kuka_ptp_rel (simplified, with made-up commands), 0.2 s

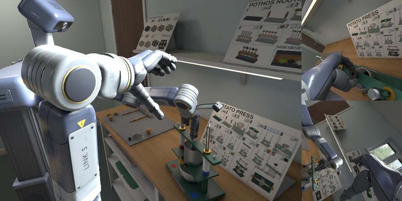R joints 81 70 -5 102 118 -102 -34, 321 -360 539, 67 23 -71, 36 73 58, 96, tips 15 -12 123, 21 106 124, 4 106 125, -13 107 122, -28 104 102. L joints -35 80 -51 34 14 -114 104, 537 -129 247, 1 1 -100, -59 -81 -1, 24, tips 15 -27 124, 23 -66 125, 7 -66 125, -10 -43 56, -22 -42 51. Torso joints 710. Base. Camera 192 -739 675, 25 90 -37, 96 -28 -6

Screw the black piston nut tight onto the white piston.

L: PTP_REL {A1 -0.03, A2 -0.60, A3 0.03, A4 0.33, A5 -0.12, A6 0.12, A7 0.41}
L: GRIP(8.8)
